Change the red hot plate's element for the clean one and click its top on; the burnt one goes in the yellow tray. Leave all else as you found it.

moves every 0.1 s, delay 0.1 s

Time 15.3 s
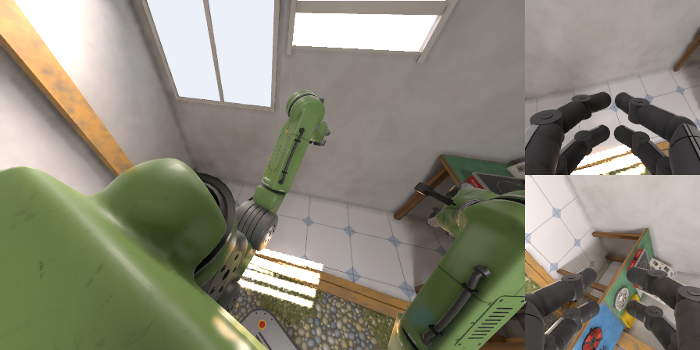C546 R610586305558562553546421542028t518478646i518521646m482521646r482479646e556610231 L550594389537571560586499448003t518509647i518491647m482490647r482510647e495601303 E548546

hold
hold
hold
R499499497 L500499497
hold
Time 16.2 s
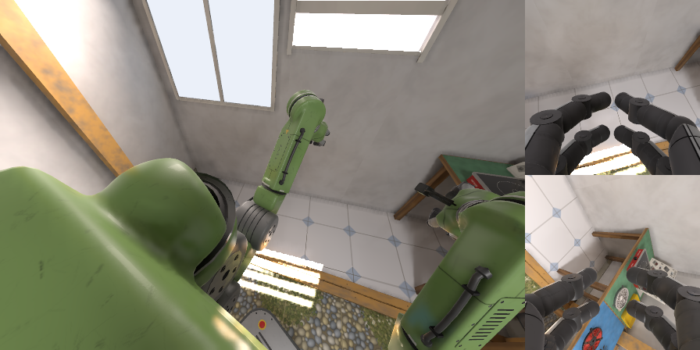C546 R610585304558562553546421541028t518478646i518521646m482521646r482479646e555610231 L550594389537571560586500448003t518509647i518491647m482490647r482510647e495601303 E548546

B501499499
B505498497
B510495495
B516492492
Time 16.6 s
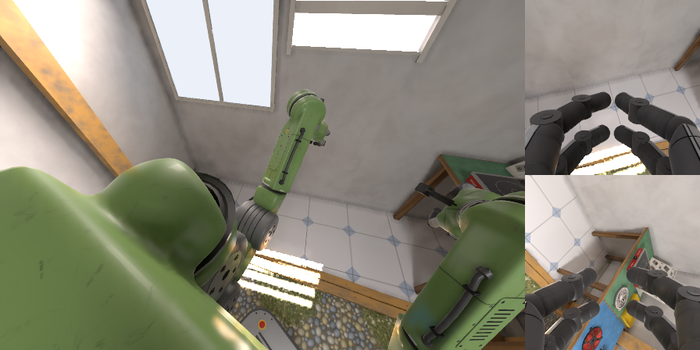C546 R610585304559562553545421541028t518478646i518521646m482521646r482479646e556610231 L550594389537571560585499448003t518509647i518491647m482490647r482510647e496601303 E548546

B521489489
B526487487
B531485484
B535483482
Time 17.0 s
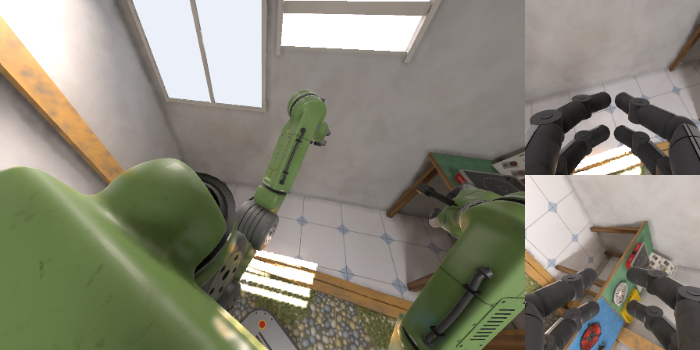C546 R610585304559562553546421542028t518478646i518521646m482521646r482479646e556610231 L550594389537571560585499448003t518509647i518491647m482490647r482510647e496601303 E548546

B539480480
B542478478
L501499498 B546476476
B549475474
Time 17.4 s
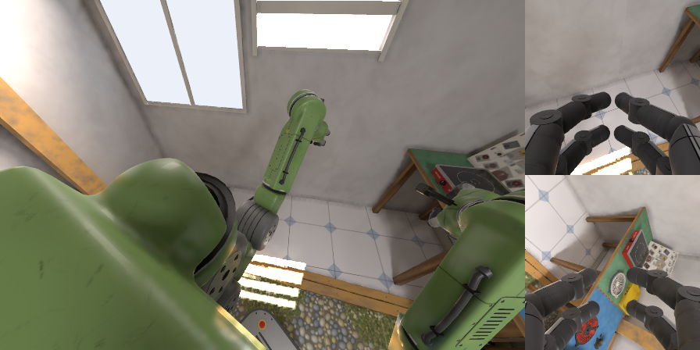C546 R610585304559562553545421542028t518478646i518521646m482521646r482479646e556610231 L550594389537571560585499448003t518509647i518491647m482490647r482510647e496601303 E548546

B552473472
B554472471
B556471471
B558470470
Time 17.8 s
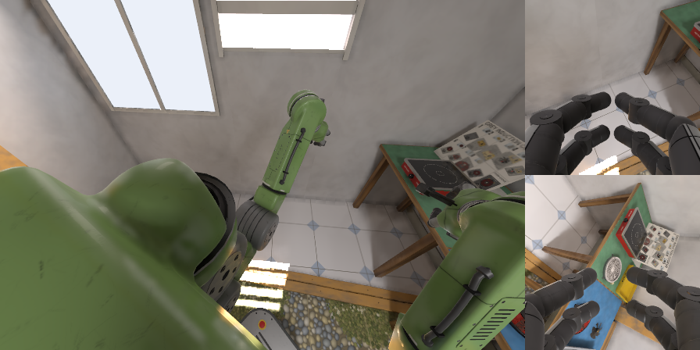C546 R610585304558562553546421542028t518478646i518521646m482521646r482479646e559610231 L550594389537571560585499448003t518509647i518491647m482490647r482510647e499601304 E548546

B559469469
B559469469
B559469469
B559470469
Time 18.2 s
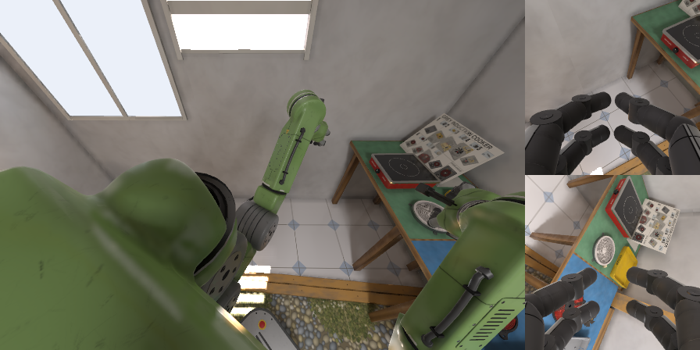C546 R610585304558562553546421542028t518478646i518521646m482521646r482479646e556610231 L550594389537571560586499448003t518509647i518491647m482490647r482510647e495601302 E548546

B559470469
B557470470
B555471471
B553472472
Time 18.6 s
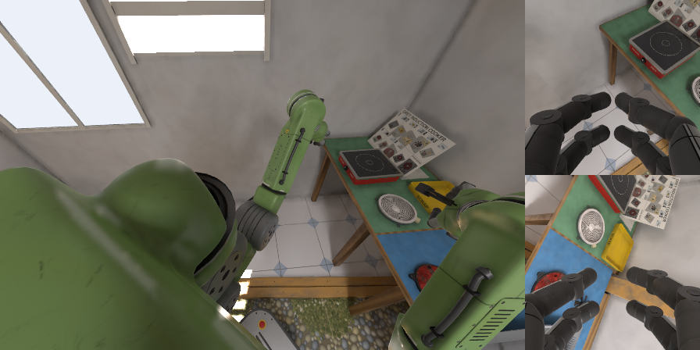C546 R610585304558562553546421542028t518478646i518521646m482521646r482479646e555610231 L550594389537571560586499448003t518509647i518491647m482490647r482510647e495601302 E548546

B551474473
B548476475
B545478477
B541479479
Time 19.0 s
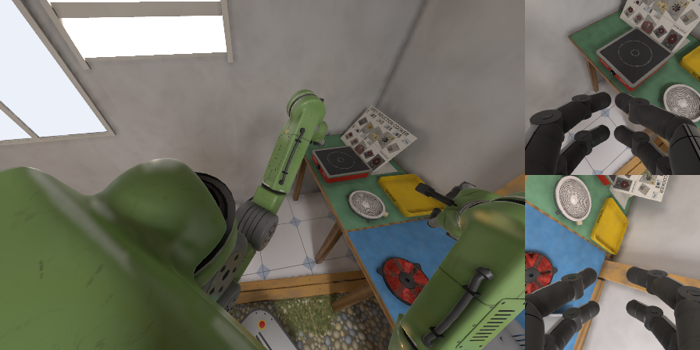C546 R609585304558562553546421541028t518478646i518521646m482521646r482479646e555610231 L549594389537571560586500448003t518509647i518491647m482490647r482510647e494601303 E548546

B537481481
B532483483
B528486485
B523488488
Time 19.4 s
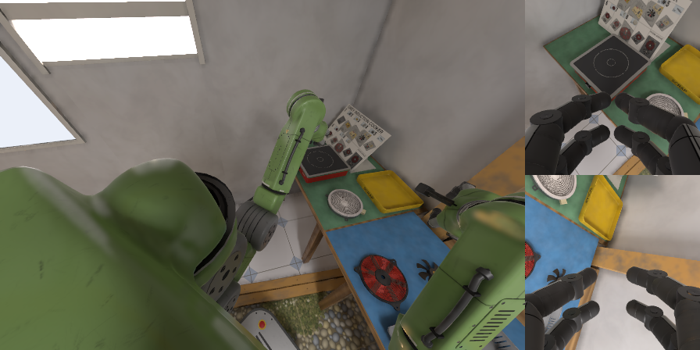C546 R609585304558562553546421542028t518478646i518521646m482521646r482479646e554610231 L549594388537571560586500448003t518509647i518491647m482490647r482510647e494601302 E548546

B518491490
B513494493
B508496496
B504498497
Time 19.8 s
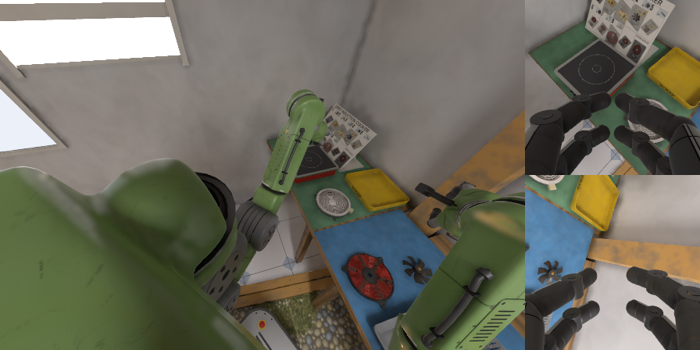C546 R609585304558562553546421541028t518478646i518521646m482521646r482479646e554610231 L549594389537571560586500448003t518509647i518491647m482490647r482510647e494601303 E548546

B506501491
B513504479
B522505464
B530506450
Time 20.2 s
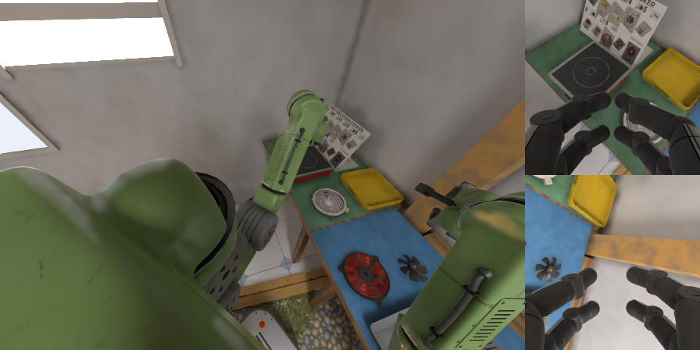C546 R610585304559561553545421541028t518478646i518521646m482521646r482479646e557610233 L550593389537570560585499448003t518509647i518491647m482490647r482510647e496601304 E548546

B537507439
B542508432
B545508428
B546508425
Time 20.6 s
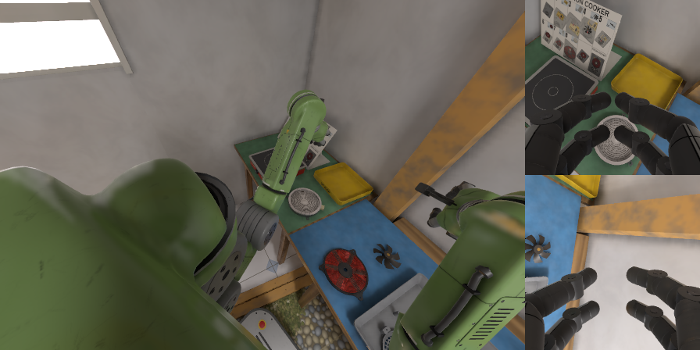C546 R610585304559562553546421542028t518478646i518521646m482521646r482479646e556610231 L550594389537571560585499448003t518509647i518491647m482490647r482510647e496601303 E548546

B544508426
B541507431
B537506439
B531506449
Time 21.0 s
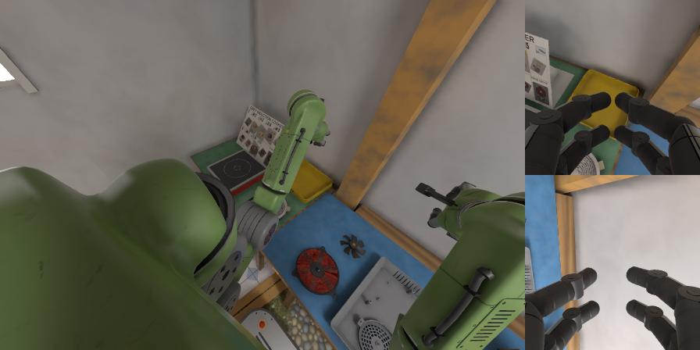C546 R610585304558562553546421542028t518478646i518521646m482521646r482479646e555610230 L550594388537571560586499448003t518509647i518491647m482490647r482510647e495601302 E548546

B523505461
B514503475
B506501489
hold
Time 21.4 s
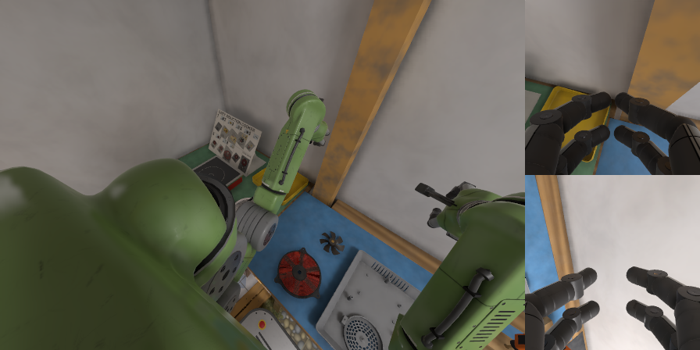C546 R609586304558562553546421542028t518478646i518521646m482521646r482479646e554610230 L549594388537571560586500448003t518509647i518491647m482490647r482510647e493601301 E548546

hold
hold
hold
hold
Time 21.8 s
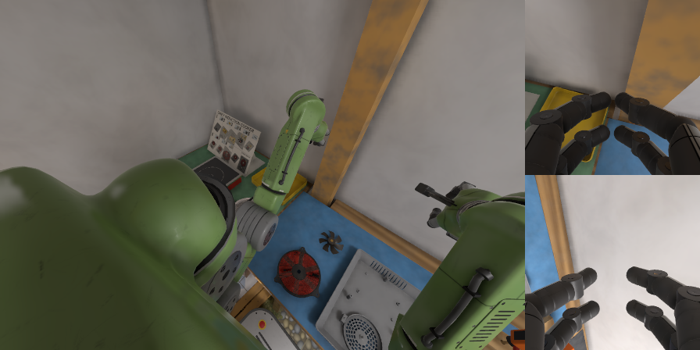C546 R610585304559561553545421541028t518478646i518521646m482521646r482479646e556610232 L550593389537571560586499448003t518509647i518491647m482490647r482510647e496601303 E548546

hold
hold
hold
hold
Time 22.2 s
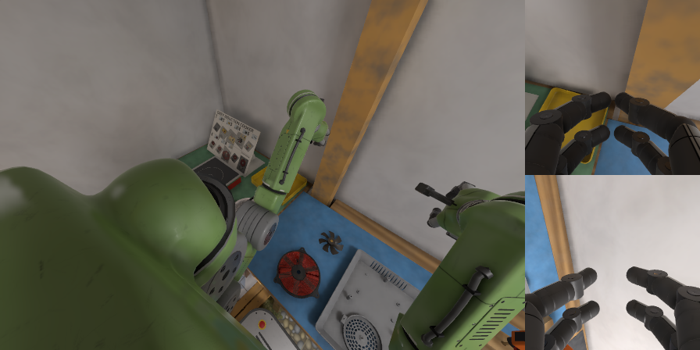C546 R610586304558562553546421542028t518478646i518521646m482521646r482479646e555610231 L550594389537571560585500448003t518509647i518491647m482490647r482510647e495601302 E548546

hold
L491500502500498500500
L481501507500496500500
L467501511500494500500
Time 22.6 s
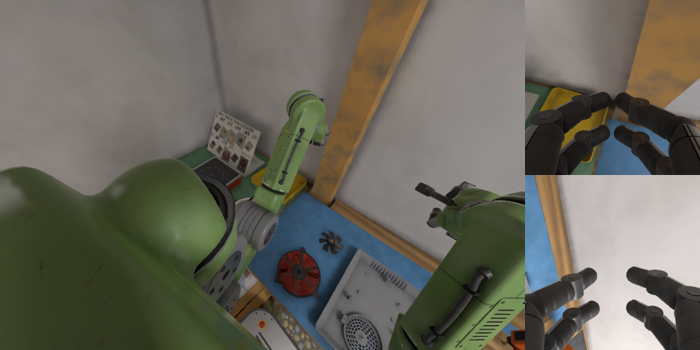C546 R610585304559562553546421541028t518478646i518521646m482521646r482479646e556610231 L548594389536571561586499449003t518509647i518491647m482490647r482510647e495601303 E548546

L455501514500492500500
L447502517500490500500
L443502519500488500500
L441503520500488501500
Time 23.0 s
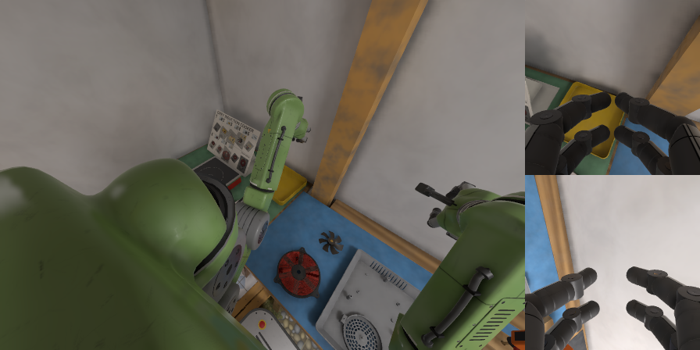C546 R610585304558562553546421542028t518478646i518521646m482521646r482479646e555610231 L531595396530571564591499459003t518509647i518491647m482490647r482510647e489603304 E548546

L441502520501488501500
L442502520501488501500
L442502520500488500500
L442502520500488500500
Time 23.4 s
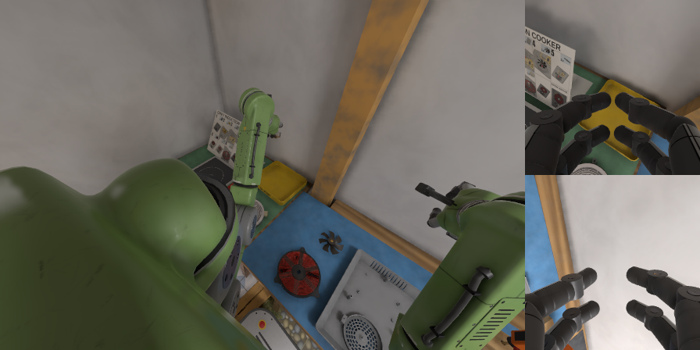C546 R610585304558562553546421542028t518478646i518521646m482521646r482479646e556610231 L506596405518571568597500475003t518509647i518491647m482490647r482510647e483603306 E548546

L442502519500488501500
L442502519501488501500
L442502520501488501500
L442502520501488500500
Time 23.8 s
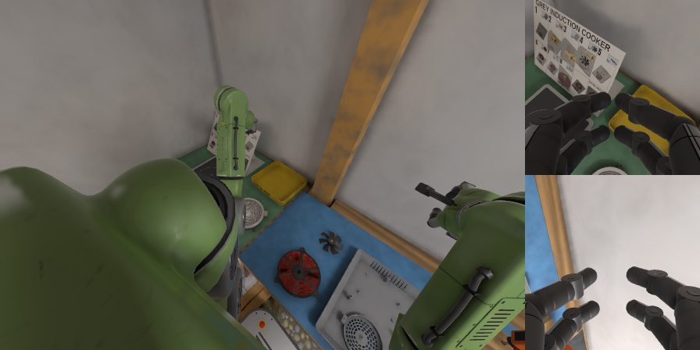C546 R610585304558562553546421542028t518478646i518521646m482521646r482479646e556610231 L481597415506571570600499492003t518509647i518491647m482490647r482510647e476602311 E548546

L442502520501489500500
L442502520501489501500
L443502520500488501500
L443501519500488501500
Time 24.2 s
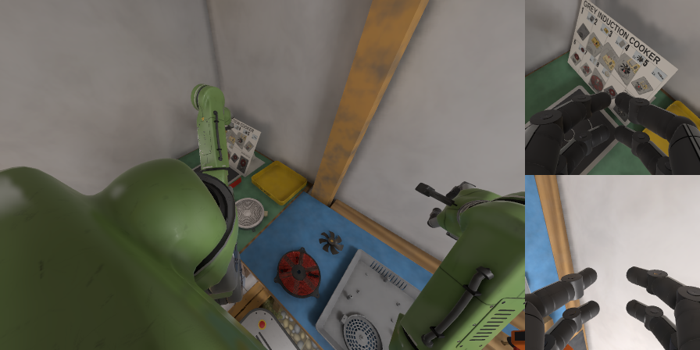C546 R610585304558562553546421542028t518478646i518521646m482521646r482479646e556610231 L455599424495571570600499508003t518509647i518491647m482490647r482510647e469599318 E548546

L444501519501488501500
L449501517501489501500
L457501515501491500500
L470500510501494500500
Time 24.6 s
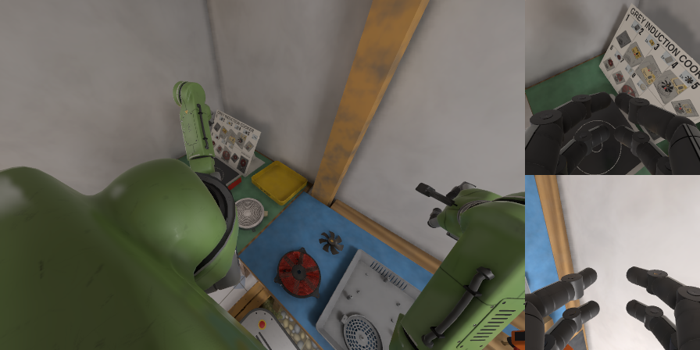C546 R610585304558562553546421542028t518478646i518521646m482521646r482479646e556610231 L431600433483571568597500525003t518509647i518491647m482490647r482510647e461594326 E548546

L482500505501496501500
L492499502
hold
hold
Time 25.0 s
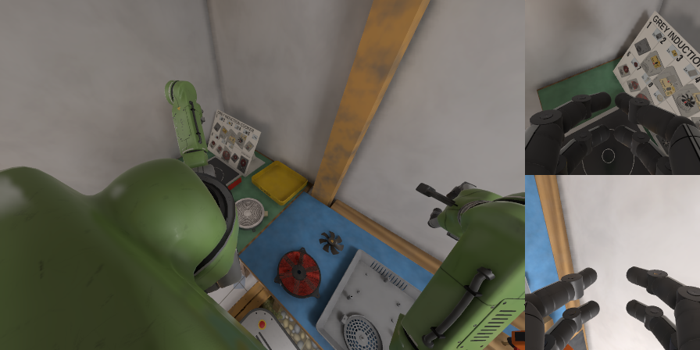C546 R610585304559562553546421542028t518478646i518521646m482521646r482479646e556610231 L422601436478571567595500531003t518509647i518491647m482490647r482510647e457592329 E548546

hold
hold
R500502498 L500501498
R500506498e500506501 L500505498e500506501
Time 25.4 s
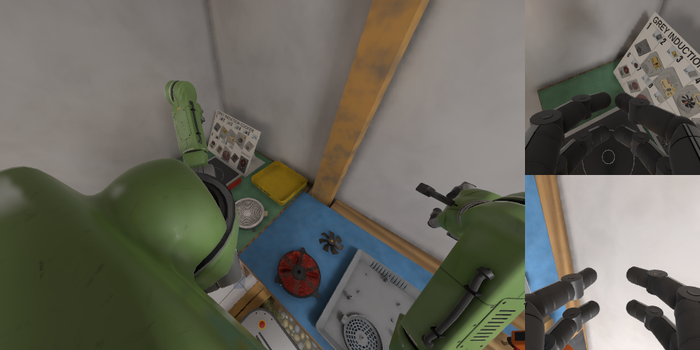C546 R610585304559562553546421542028t518478646i518521646m482521646r482479646e556610231 L422601436478571567595500531003t518509647i518491647m482490647r482510647e457592329 E548546

R500511498e500512501 L500510498e500512501
R500515499e500516502 L501515498e500516501
R500519499e500519500 L501518499e500519501
R500523498e499522499 L500523499e500522500
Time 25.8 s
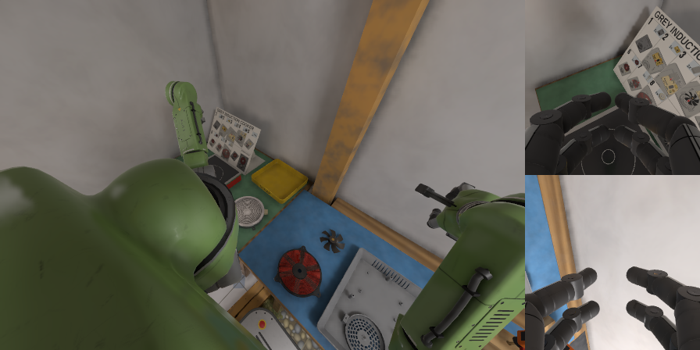C546 R610586304559562553546421542028t518478646i518521646m482521646r482479646e556610231 L422601436478571567595500531003t518509647i518491647m482490647r482510647e457591329 E548546

R500524498e499523499 L499523498e500523500
R500523498e500523500 L499522498e500523500
R500522498e500523501 L500521498e500522501
R500523498e500523501 L500522498e500523500
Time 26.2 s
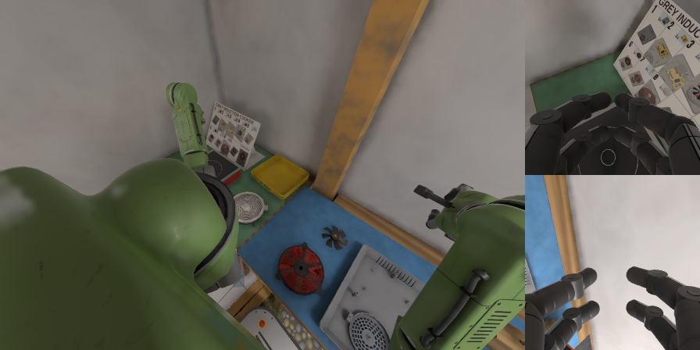C546 R610587304558562553546421541028t518478646i518521646m482521646r482479646e556610230 L422602436478571567595500531003t518509647i518491647m482490647r482510647e457591329 E548546

R500522498e500523501 L500522498e500523501
R500522498e500522501 L500521498e500522501
R500521498e500522501 L500520498e500522501
R500522498e500522500 L500521498e500522501
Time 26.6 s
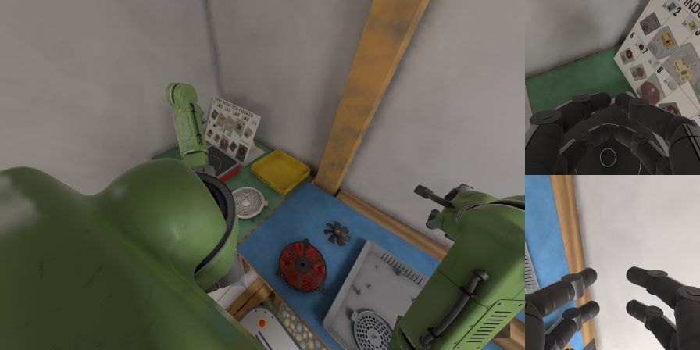C546 R610587304559562553546421542028t518478646i518521646m482521646r482479646e556610230 L422602436478571567595500531003t518509647i518491647m482490647r482510647e457592329 E548546

R500521498e500521501 L500520499e500521501
R500521498e500521501 L500520499e500521501
R500520499e500520501 L500519498e500521501
R500520499e500521501 L500520498e500521500
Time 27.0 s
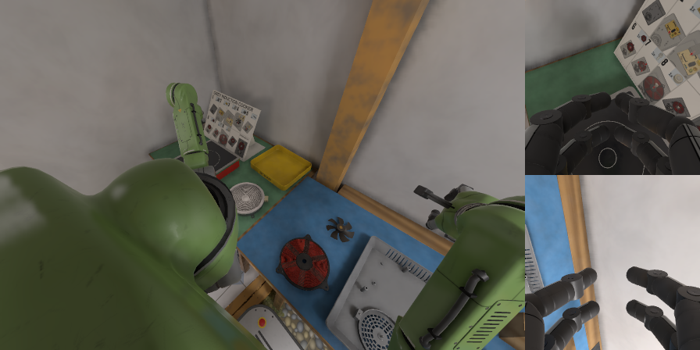C546 R610587304559562553546421542028t518478646i518521646m482521646r482479646e556610230 L422602436478571567595500531003t518509647i518491647m482490647r482510647e457592329 E548546

R500519498e500520501 L500518498e500520501
R500520498e500520501 L500519498e500520501
R500520498e500520500 L500519499e500520501
R500520498e500520500 L500520499e500520501
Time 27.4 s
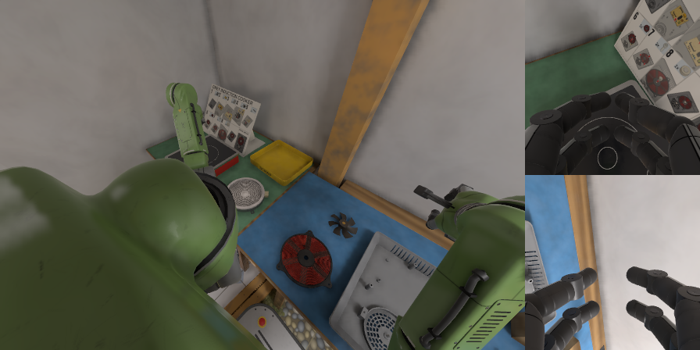C546 R610587304559562553546421542028t518478646i518521646m482521646r482479646e556610230 L422602436478571567595500531003t518509647i518491647m482490647r482510647e457592329 E548546

R500519499e500520501 L500518499e500520501
R500518499e500519502 L500517498e500519501
R499518498e500519501 L500517498e500519500
R499520498e500520500 L500519498e500519500
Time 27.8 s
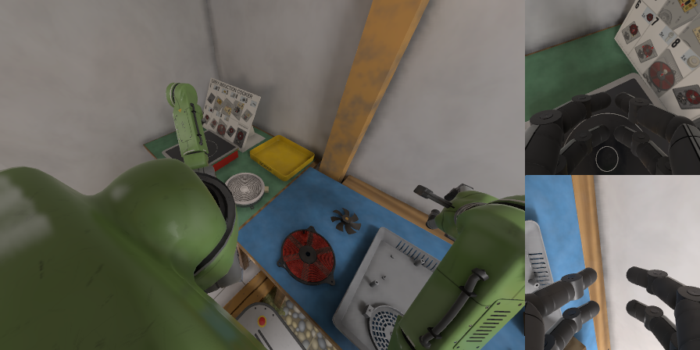C546 R610587304559562553546421542028t518478646i518521646m482521646r482479646e556610230 L422602436478571567595500531003t518509647i518491647m482490647r482510647e457592329 E548546

R500519499e500519501 L500518498e500519501
R500518499e500518501 L500517499e500519501
R500516498e500517501 L500515499e500517501
R500512498e501514502 L500512499e499515502
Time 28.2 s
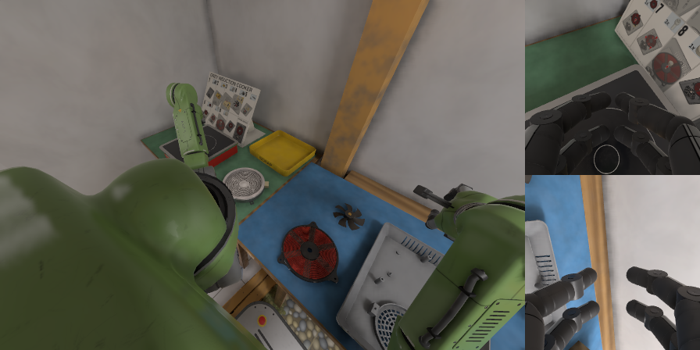C546 R610587304559562553546421542028t518478646i518521646m482521646r482479646e556610230 L422602436478571567595500531003t518509647i518491647m482490647r482510647e457592329 E548546

R500507498e502510504 L500506498e499510502
Re501505503
R500500499
hold
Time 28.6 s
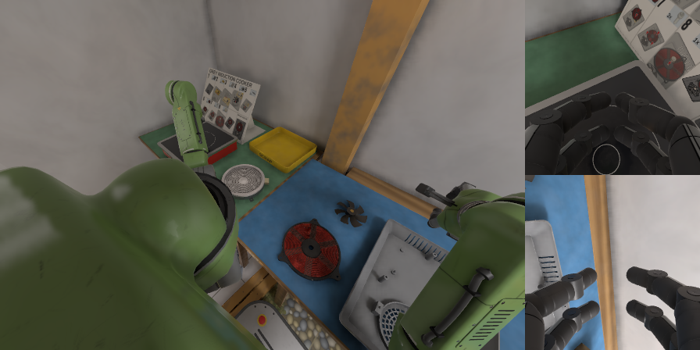C546 R610585304559562553546421541028t518478646i518521646m482521646r482479646e556611231 L422601436478571567595500531003t518509647i518491647m482490647r482510647e457592329 E548546

hold
L499501500
L493503504501499500500
L486505508
L477508514502498501500
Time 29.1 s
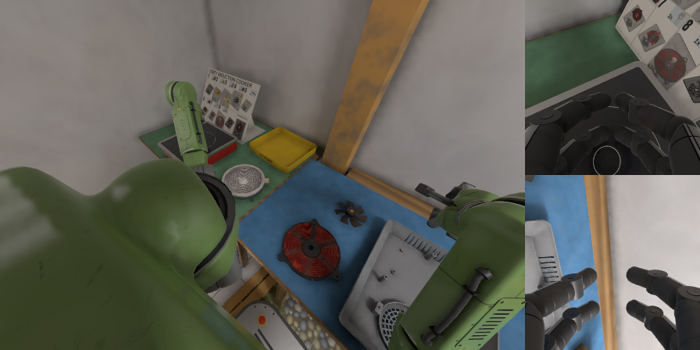C546 R610586304558562553546421542028t518478646i518521646m482521646r482479646e556611231 L421601437478570567595500532003t518509647i518491647m482490647r482510647e457592330 E548546

L470511519503497501500
L465513522503496501500
L464513523503496501500
L464513523504497502500
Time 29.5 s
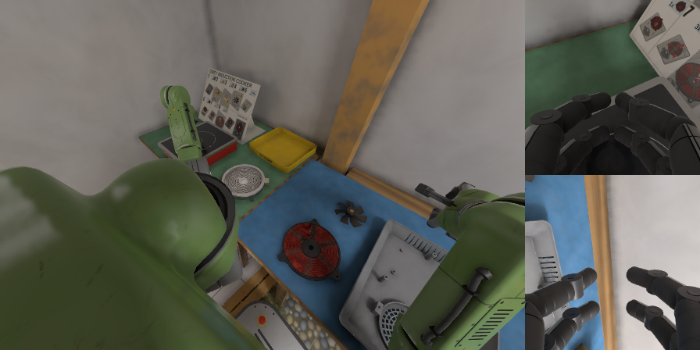C546 R610586304558562553546421542028t518478646i518521646m482521646r482479646e556611231 L409606445474569568594500535003t518509647i518491647m482490647r482510647e452590335 E548546

L465513522504497502500
L469515520503497501500
L475516516503498501500
L485517510502499501500
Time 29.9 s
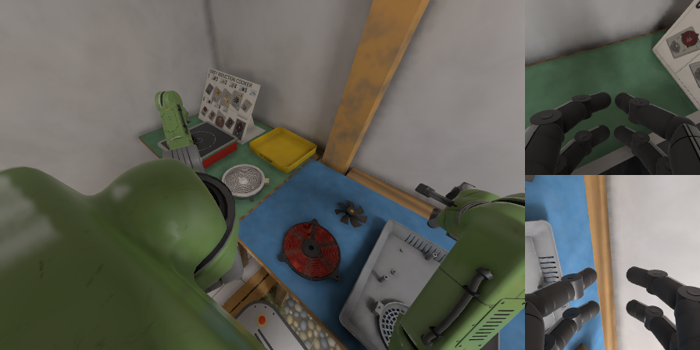C546 R610586304558562553546421542028t518478646i518521646m482521646r482479646e556611231 L394613456470566569592500539003t518509647i518491647m482490647r482510647e445583342 E548546

L492517504
L496516502
L496516501
L497514501
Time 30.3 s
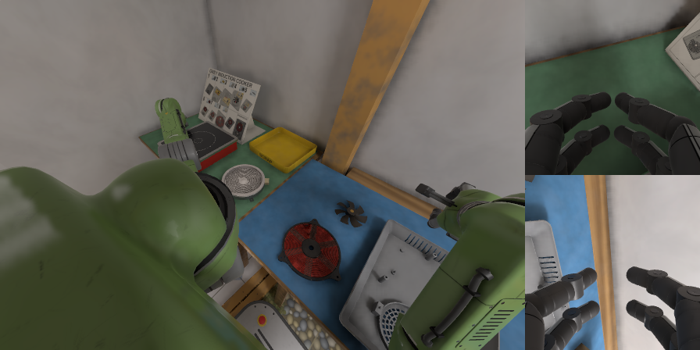C546 R610586304558562553546421542028t518478646i518521646m482521646r482479646e556611231 L390620459469565570592500540003t518509647i518491647m482490647r482510647e442582345 E548546

L498512500
L500506499
L503502496
L506502493
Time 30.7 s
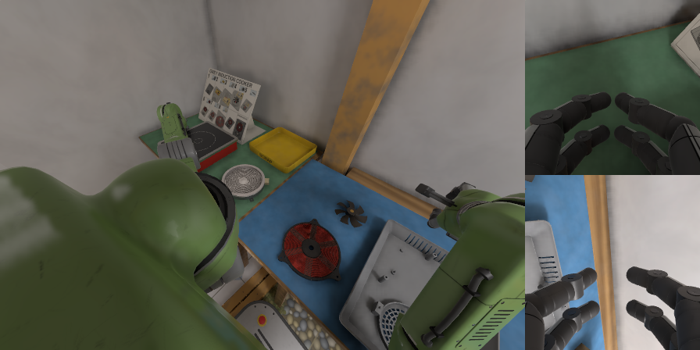C546 R610586304559562553546421542028t518478646i518521646m482521646r482479646e556611231 L389625460469564570592499540003t518509647i518491647m482490647r482510647e441582346 E548546

L509503490
L513504487
L516505484r500503500
L519508482r500505501
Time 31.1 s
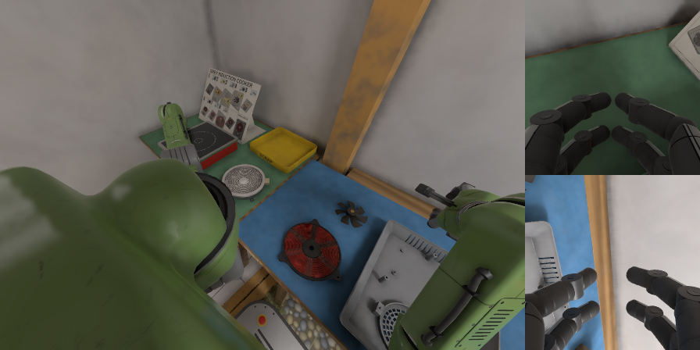C546 R610586304559562553546421542028t518478646i518521646m482521646r482479646e557611231 L391623458469564571591499541003t518509647i518491647m482490647r482506646e444586343 E548546

L521512482r500507501
L522516482r500509502
L522519482r500512503
L519521483r500514504
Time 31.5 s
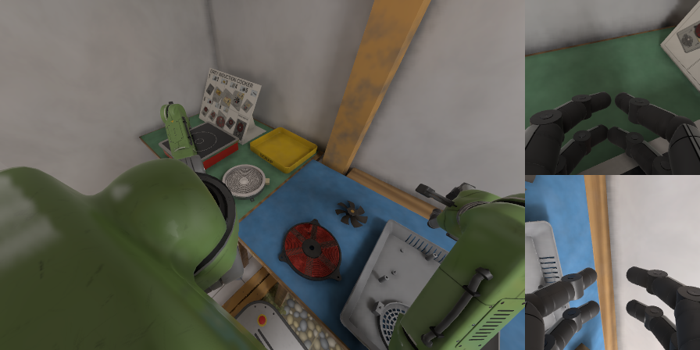C546 R611586304559562553546421541028t518478646i518521646m482521646r482479646e557611232 L396620454468562572591498542003t518509647i518491647m482489647r482502643e448593339 E548546

L517525485r500516505
L514527488r500518506
L511527491r500520507
L506525496r500522508
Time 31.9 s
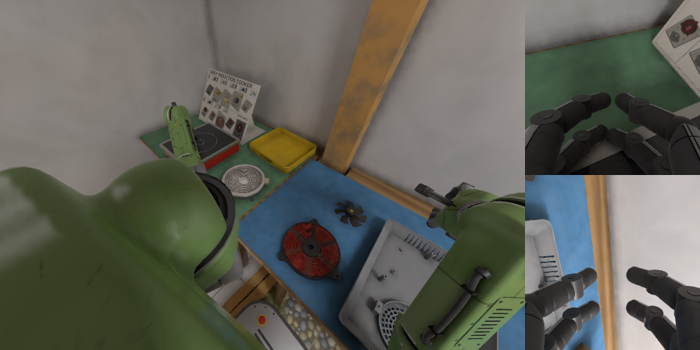C546 R610586305559562553546421541028t518478646i518521646m482521646r482479646e556611232 L400618450468561573591499541003t518509647i518491647m482488647r482501642e450597336 E548546

L502522499r500524508
L499515501r500526509
L499506502r500528509
L502495501r500528509
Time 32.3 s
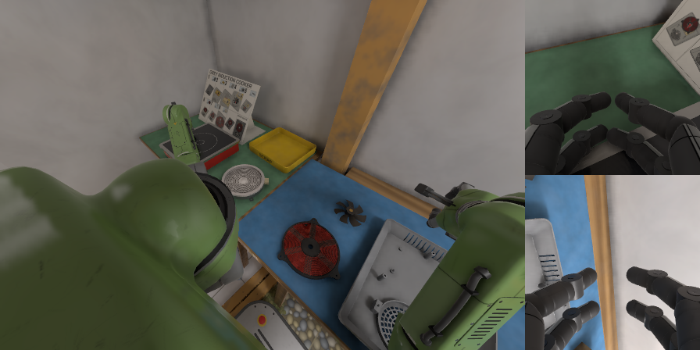C546 R610586305558562553546421541028t518478646i518521646m482521646r482479646e556611233 L399618451468562571591500541003t518509647i518491647m482489647r482503642e449595338 E548546

L505486498r500525507
L506482496r500516504
L505482495r500501500
L502488495r500484497
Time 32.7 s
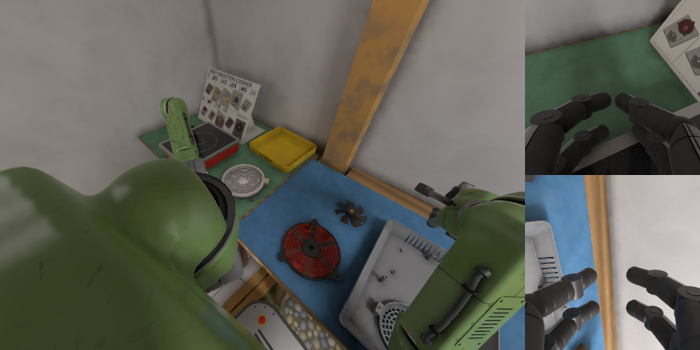C546 R610586304559562553546421542028t518478646i518521646m482521646r482479646e556611231 L401614449469565570592500540003t518510647i518491647m482489647r482530652e449592336 E548546

Lr500480495
hold
L500500500r500492497
hold
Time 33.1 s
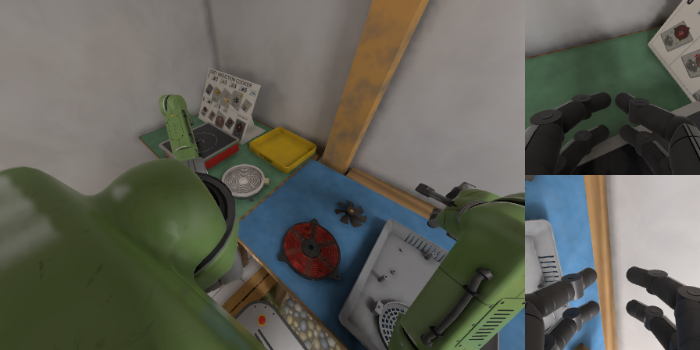C546 R610586304559562553546421542028t518478646i518521646m482521646r482479646e556611231 L401611449469564570592500540003t518510647i518491647m482490647r482513648e449591336 E548546

L498500498500499496500
L494502498500497491500r500499500
L488505498499495484500
L484509497498493478500
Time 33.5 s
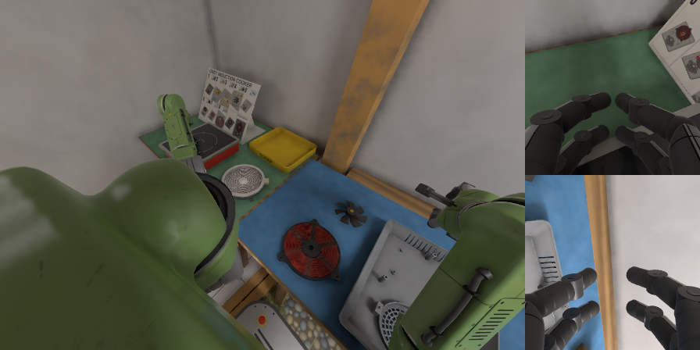C546 R610586304558562553546421542028t518478646i518521646m482521646r482479646e556611231 L400612449472566569591494542003t518510647i518491647m482490647r482511647e448590337 E548546

L482511498498493477500e476479510
Re499499499 L484513500498495481500e477484511
L488514502499497488500e483490509
L491513504500499495500
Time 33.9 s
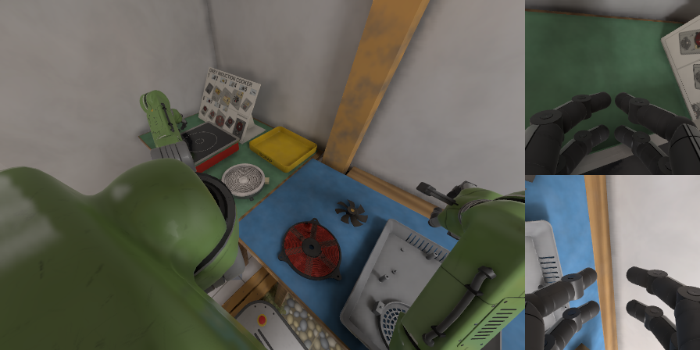C546 R610585304558562553546421542028t518478646i518521646m482521646r482479646e556610231 L394617449487575565581470551003t518510647i518491647m482490647r482510647e439580341 E548546

L494515504499500498500
L496510503
L498506499
L501502497500500500500
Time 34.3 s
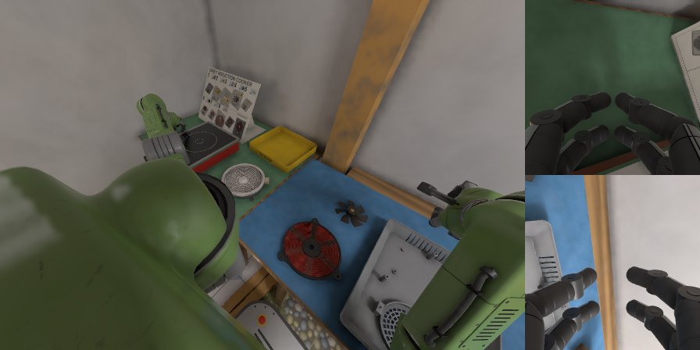C546 R610585304558562553546421542028t518478646i518521646m482521646r482479646e556610231 L391623451491576564578466552003t518510647i518491647m482490647r482510647e435576344 E548546

L504501496499500499500
L506501494498500498500
L507502492498500498500
L507503491498500498500
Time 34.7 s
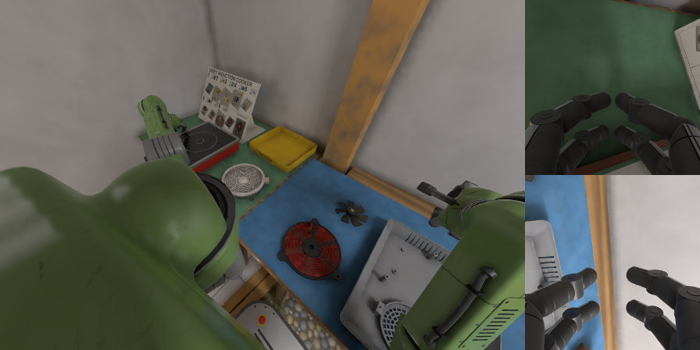C546 R610585304559562553546421542028t518478646i518521646m482521646r482479646e556610231 L392624450492577563578466552003t518510647i518491647m482490647r482510647e435576344 E548546

L508505491498500497500
L510506490497500497500
L512506488497499497500
L513506488497499497500
